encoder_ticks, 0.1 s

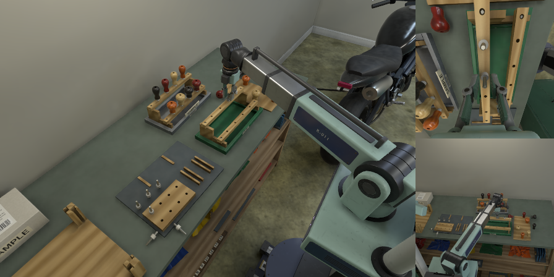R joints 20 94 109 109 0 -95 -110, 685 -227 998, 0 1 -100, -100 -1 0, 24. Torso joints 685. Base. Camera 210 593 1732, 40 -55 -74, -81 -58 -1
2273,3121,109,109,2053,971,795,24,685,0,0,2048

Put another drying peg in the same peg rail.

2262,3137,107,107,2053,955,806,24,685,0,0,2048
